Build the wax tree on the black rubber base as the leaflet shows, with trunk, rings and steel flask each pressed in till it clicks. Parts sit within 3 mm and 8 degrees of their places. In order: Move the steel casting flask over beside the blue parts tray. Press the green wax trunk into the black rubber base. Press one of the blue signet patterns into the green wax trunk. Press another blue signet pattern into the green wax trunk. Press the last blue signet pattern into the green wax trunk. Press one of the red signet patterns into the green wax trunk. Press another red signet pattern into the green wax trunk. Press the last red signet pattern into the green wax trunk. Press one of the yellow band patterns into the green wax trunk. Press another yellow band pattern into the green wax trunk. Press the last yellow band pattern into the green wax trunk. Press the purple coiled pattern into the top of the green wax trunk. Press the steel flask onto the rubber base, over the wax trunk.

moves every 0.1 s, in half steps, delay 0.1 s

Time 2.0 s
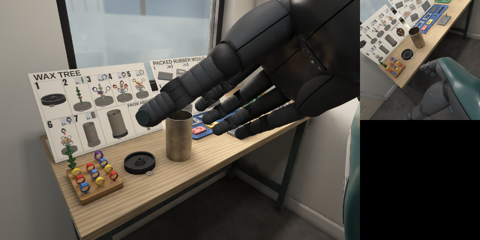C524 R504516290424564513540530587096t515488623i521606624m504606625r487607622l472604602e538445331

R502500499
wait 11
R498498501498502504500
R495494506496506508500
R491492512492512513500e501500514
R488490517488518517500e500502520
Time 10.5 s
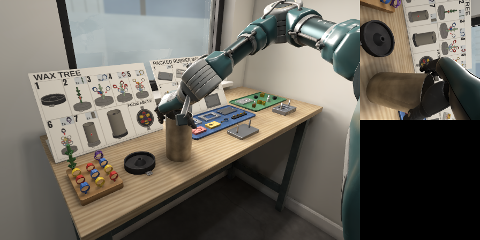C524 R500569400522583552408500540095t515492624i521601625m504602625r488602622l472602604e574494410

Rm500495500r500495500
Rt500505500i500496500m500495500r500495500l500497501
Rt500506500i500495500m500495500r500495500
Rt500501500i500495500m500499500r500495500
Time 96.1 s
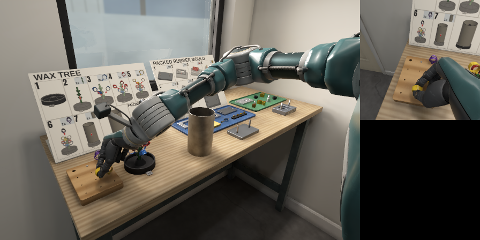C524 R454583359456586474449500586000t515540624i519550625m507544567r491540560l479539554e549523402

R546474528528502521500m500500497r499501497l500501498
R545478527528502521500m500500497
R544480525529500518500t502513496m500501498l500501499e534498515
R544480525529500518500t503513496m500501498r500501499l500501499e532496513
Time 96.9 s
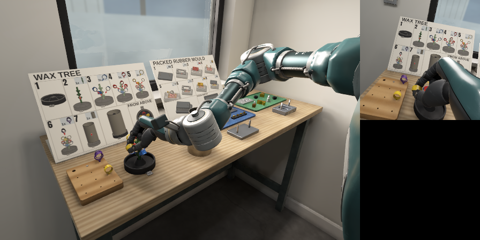C524 R472573373433573509457452576000t516540624i519550625m507545563r490542556l478542551e565524409

R542484529529502518500e537504510
R530494530525502516500e529506506
R513512530517500512500
R499518526510500507500
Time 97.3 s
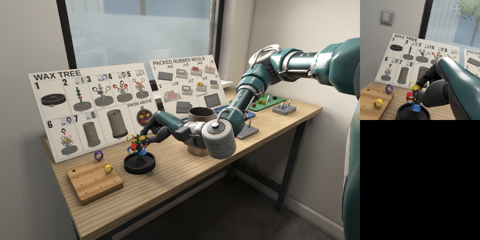C524 R478572380425563521464435567000t516540624i519550625m507545563r490543556l478542551e571526410

hold
hold
Rt503514495
hold
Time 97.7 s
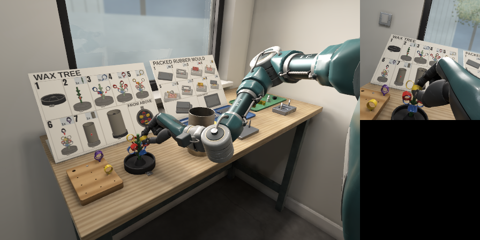C524 R477573382424561522465433566000t516540624i519550625m507545563r490543556l478542551e572526410

R499502498500500497500
R495504504504502492500t504514495
R492508506504502489500
R492510506
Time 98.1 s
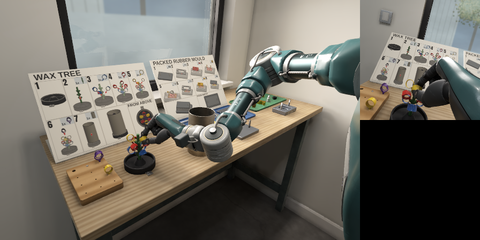C524 R476575383427564524463434565000t516540624i519550625m507545563r490543556l478542551e571526410

R494508505
R498504501502502499500
hold
R500498497
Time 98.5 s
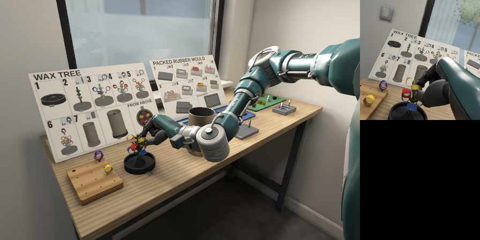C524 R476576384428565525462434565000t516540624i519550625m507545563r490543556l478542551e570526410

hold
R500500500i500488495
R497504502
R497506502
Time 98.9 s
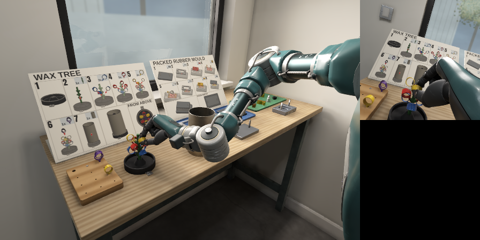C524 R475576384428565525462434565000t516540624i517550625m507545563r490543556l478542551e570526410

R497504500i502489496
Rt501513495
Ri502488495
hold
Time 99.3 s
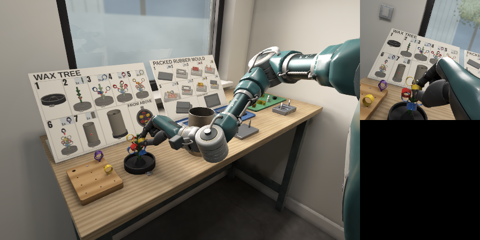C524 R475577384428565525463434565000t516539624i518550625m507545563r490543556l478542551e570527410

hold
R502498496t502514495
hold
hold
Rt502510497i501491497
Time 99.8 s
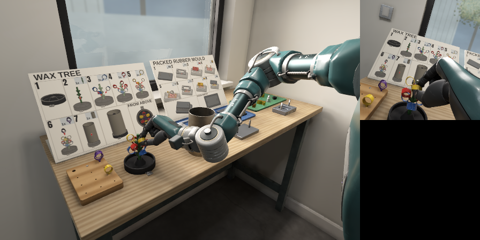C524 R475577384428565525462434565000t516540624i518550625m507545563r490543556l478542551e570527410

R500500497t500504499i500497499
Rt500499500i500501500
Rt500499500i500501500
Rt500498500i500502500
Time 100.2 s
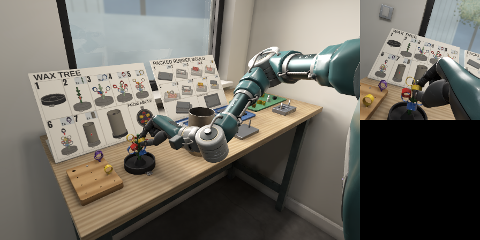C524 R475577384428565525462434565000t516538624i518551625m507545563r490543556l478542551e570527410

Rt500498500i500503500
R501500494t500495500i499509500m500500502r500499502l500499501
R504496492t500495500i498512500m500499506r500497503e498494501
R510482483m500498507r500498506l501498505e500488503
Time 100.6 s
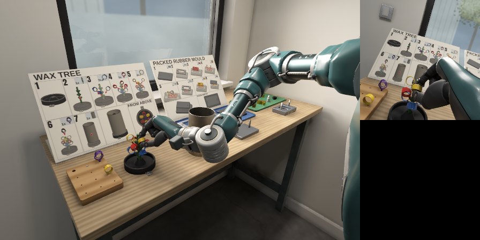C524 R476577384428565525462434565003t516534624i517559625m507544565r490541557l478541552e570526410

R515470476499500498500i499504500m500499506r500499504l501499503e501486502
R503472470494502489500i499500500m500501504r500500503l500499503e490484500
R486484471492506479500m500501503r500500502l500499504e469480496
R466498475488508471500r500500502e453478490
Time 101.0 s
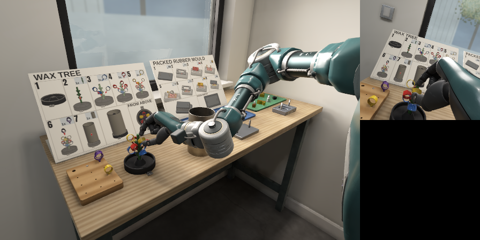C524 R476572379434571524459439568006t516532624i515563625m507544572r490540562l478539556e567523409

R458508481485508466500m499500502r500500502l501500503e448480484
R456512485484508465500t499500500r500500502e450482483
R458512484486508465500m500500502r500500502e448482481
R458512484486508465500r500500502l500500501e444486475
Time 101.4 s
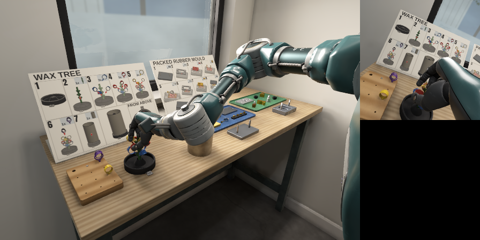C524 R468575376454587518451458576006t515532624i515562625m506544574r490540565l479539559e556519406

R455512483485508466500e446484475
R454514485485510466500
R456514485485510466500
R456514485485508466500
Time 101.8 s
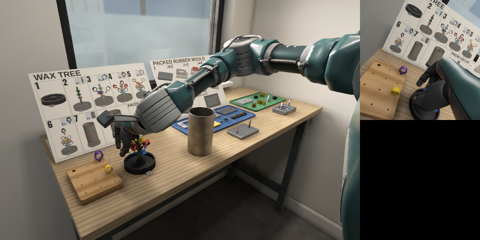C524 R459579373478597510448480583006t515532624i515562625m507544574r490540566l479539560e544517400

R456516485485508466500
R465524486488506474500
R477530490491504482500
R491522494e480506483
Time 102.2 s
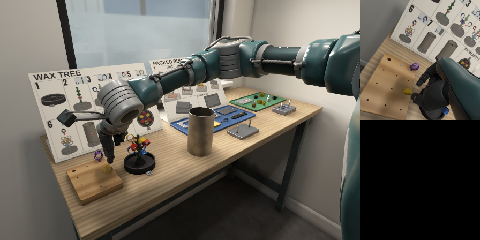C524 R452584370498600501450498586006t515532624i515562625m507544574r490540566l479539560e535519393

R498508497500502497500
hold
hold
R499512498500498503500
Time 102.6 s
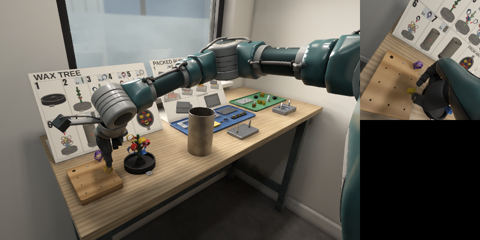C524 R452585370499600501451498587006t515532624i515562625m507544574r490540566l479539560e533518392

R499524498499498506500
R502528499
R502524499
R500516497
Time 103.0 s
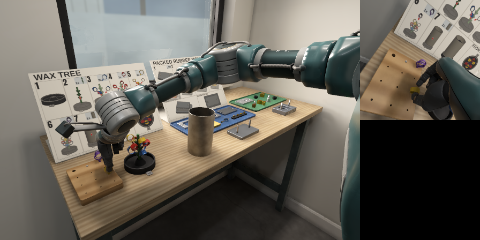C524 R452590370497600501450498587006t515532624i515562625m507544574r490540566l479539560e534522392

hold
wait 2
Rt500505500i500496500
hold
Rt500505500
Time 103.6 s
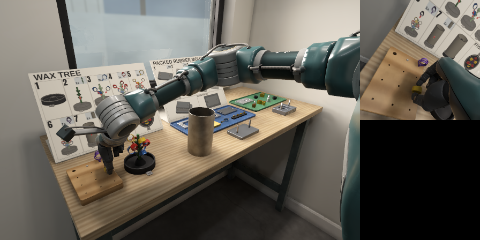C524 R452591370497600501450498587003t515534624i515561625m507544574r490540566l479539560e534522392

Rt500504500i500496500
Rt500504500i500496500
Rt500504500i500496500
Rt500505500i500496500
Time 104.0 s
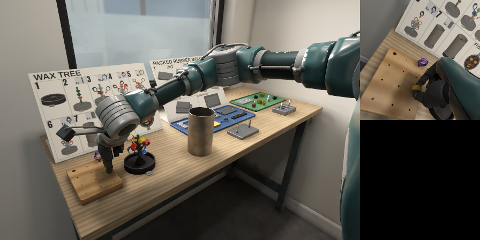C524 R452591370497600501450498587000t515539624i516556625m507544574r490540566l479539560e534522392

Ri500496500
Rt500502499i500497499
Rt501507497i501493497m500500498r500500499l500500499
Rt501514495i502487495m500500497r500500497l501500497
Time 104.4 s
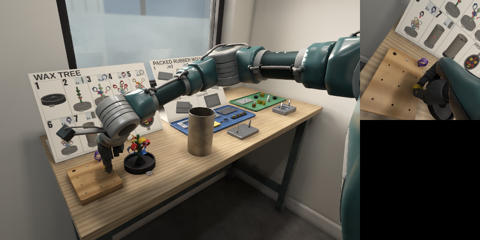C524 R452591370497600501450498587000t515541625i516554626m507544574r490540566l479539560e534522392

Rt502516494i503486494m500500497
Rm500500497r500500497l501501497
R500486497m500500497r500500497l501500497
R500460500m500500497r500500497
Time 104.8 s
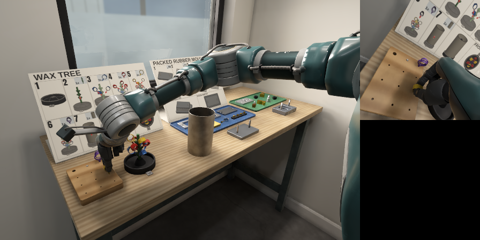C524 R452591370497600501450498587000t515543624i518553625m507544571r490540562l479540556e534522392

R502436516494500502500m500500497r500500497l500500498
R504426542483500508500i500486495m500500497r500500497l500500498e543462538
R511432562476500511500m500500497l500500498
R521446564470500513500m500500497r500501498l500501498
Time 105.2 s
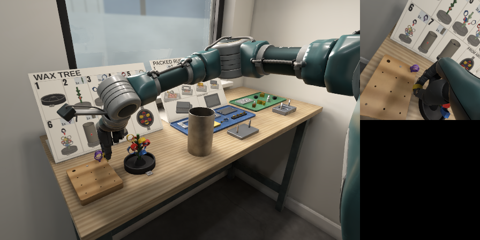C524 R452578376493600493450502587000t515543624i516553625m507544567r491540559l479539553e542515399

R530462560465500514500m500500497
R535470556465500514500m500501498
R539474553465498514500m500501498r499501499l500501499
R540478550465498514500
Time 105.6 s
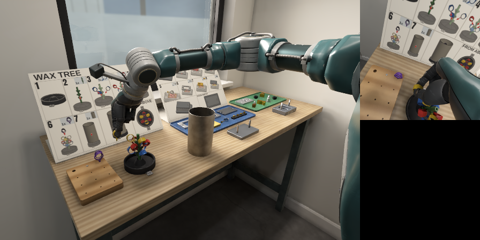C524 R458570388484594470449518584000t514543624i516553626m507545563r491541557l479541552e561517408

R541482549465500514500r499501499l500501499e582508523
R542486546465500514500r500502499
R548496537465500514500
R555514527465500514500t502515495
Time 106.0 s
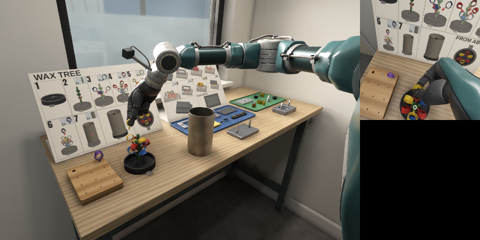C524 R467566398475582448446533577000t514543624i516553626m507545562r490542556l478542551e578519412

R548528507471500512500
R528538487482500506500
R509534476491500502500
R500518483
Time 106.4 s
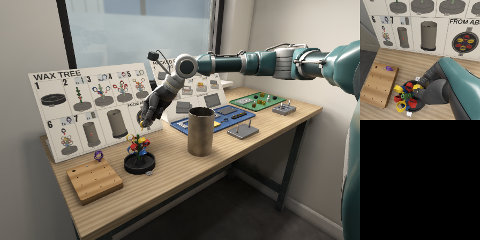C524 R475572398470569435443542571000t514542624i516553626m507545562r490543556l478542551e587525412

R500504493
hold
hold
hold
R498504491502500503500
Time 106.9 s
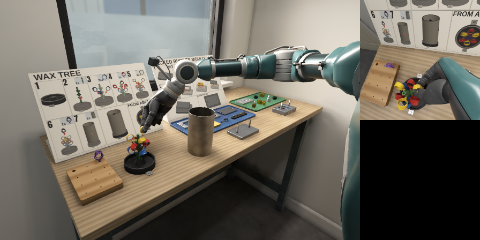C524 R474574397470569434443543570000t514542625i516553626m507545562r490543556l478542551e587525412

R496508488506498508500
R496512485t503515494
R498510487502500503500
hold
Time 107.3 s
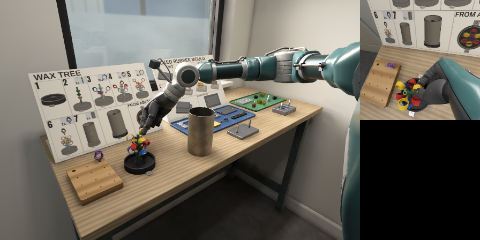C524 R474576395468570436441539571000t514542624i516553626m507545562r490543556l478542551e587526412

hold
hold
R498502494
R497506490
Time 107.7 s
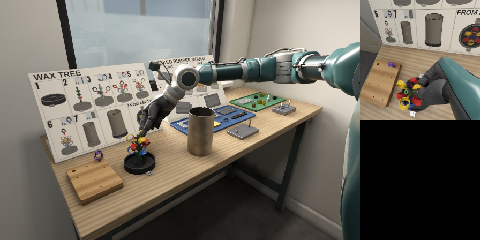C524 R473576395468570436441539571000t514542624i516553626m507545562r490543556l478542551e587527412

R498506491
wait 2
R500500497
R502498499
hold
R502498499
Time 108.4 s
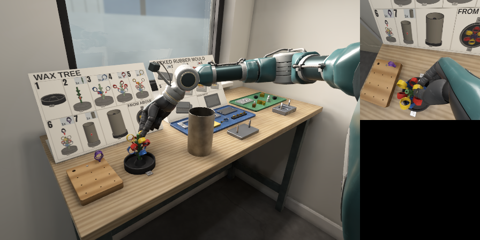C524 R473576394468570436441539571000t515542624i516553626m507545562r490543556l478542551e587527412

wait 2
Rt502511496i502490496
R499500496t501504499i501496499
Rt500499500i500501500
Rt500499500
Rt500498500i499502500
Rt500498500i499502500
R502498499t500494500i499506500m500500502r500499501l500499501
R501494502t501487499i499511499r500499502
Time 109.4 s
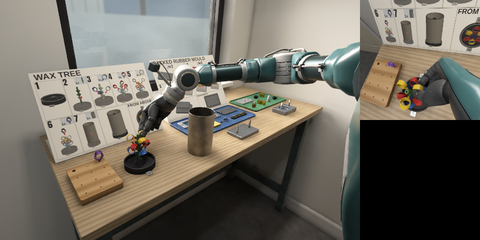C524 R473577394468570436441539571000t514538625i516556626m507545563r490543556l478542551e587527412

R505482514t501488500i499510500m500499507r500498506l501498505
R507470522501500502500t500493500i499506500m500497506r500499504l501499504
R485462514508502501500m500499507l501498504
R455464493518504501500m499500505r500498503l500499504e460482500
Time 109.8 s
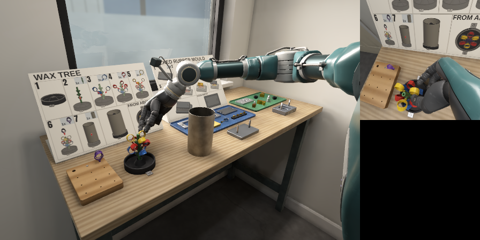C524 R473572398467571437442537572012t515527624i515566625m507543570r490541561l479539556e587525412

R428476471525506504500r500498503e432486496
R416490461528508504500m500500502r500499503l500500503e416490491
R415508456531508504500
R418524457531508504500r500501501
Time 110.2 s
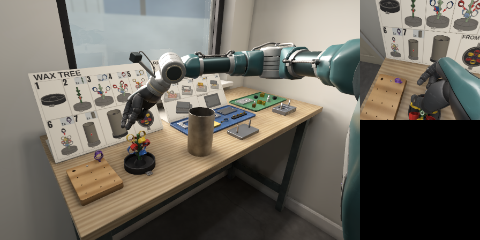C524 R456570392463580454445521581012t515527624i515566625m506543574r490539564l479539559e570523410

R423538457529506506500r500501501
R429546461525506506500r500501501
R450546470518504504500
R474544482511504502500
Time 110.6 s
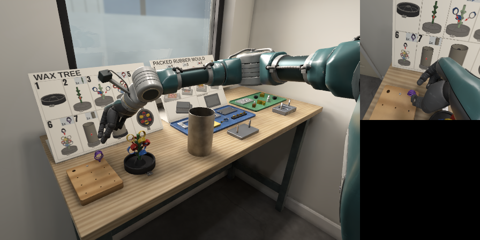C524 R442578386459586469447505585012t515527624i515566625m507543574r490540565l479539560e554528404

R492526493
hold
hold
R500500497
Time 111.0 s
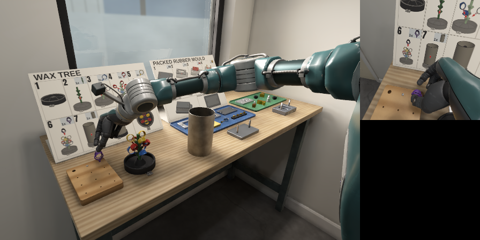C524 R441582385458586472448503585012t515527624i515566625m507543574r490540566l479539560e553531403

hold
hold
R499516498497502500500e495502496
R500532500493504498500
R500542500
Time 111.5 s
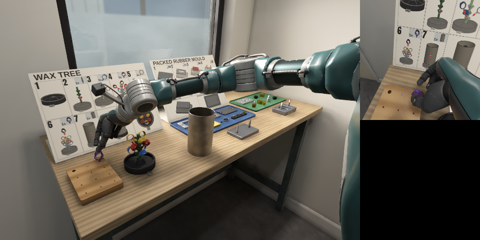C524 R440584385458586471449504586012t515527624i515566625m507543574r490540566l479539560e552531402

R502538499
R500522497
R500506497500502500500
hold
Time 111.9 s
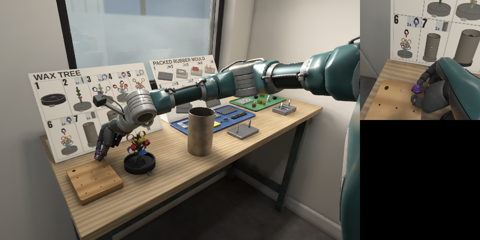C524 R440591386459586470450506586012t515527624i515566625m507543574r490540566l479539560e552534402

hold
Rt500503500i500497500
Rt501505500i501495500
Ri501495500
Rt500505500i500495500
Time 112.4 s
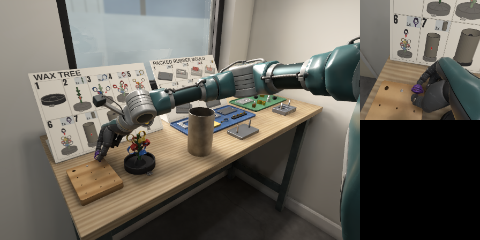C524 R440590386459586470450507587007t515531624i515562626m507543574r490540566l479539560e552534402

Rt500504500i500495500
Rt500504500i501495500
Rt500505500i501494500
Rt500505500i501495500
